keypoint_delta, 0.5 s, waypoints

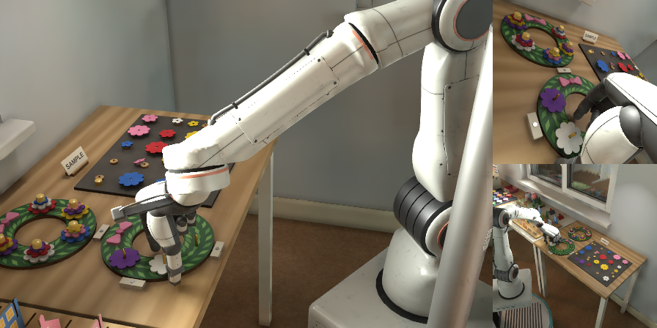R -158 655 768, -1 100 0, -46 0 89, 50, tips 21 17 177, 21 115 178, 9 62 105, -14 57 94, -31 56 84. Base. Camera 683, -1 52 86, 100 2 0

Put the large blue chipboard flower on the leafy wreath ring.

R477457556501500496498500504t500500500i500500500m500500500r500500500l500500501 B500500500
